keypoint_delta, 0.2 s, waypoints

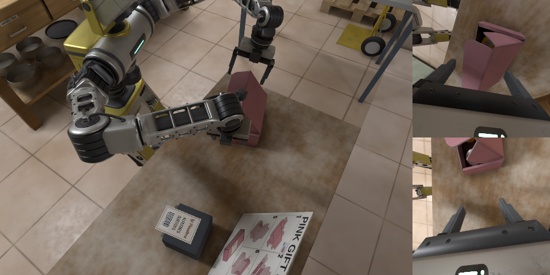R 51 644 437, 7 96 28, 97 0 -22, 76. L 126 639 702, -25 96 -15, 95 21 -24, 109. Base. Camera 846, -2 82 57, 100 2 0

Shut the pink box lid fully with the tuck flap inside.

R499500501502500498502499498 L496527494499500500499500501 B500500500
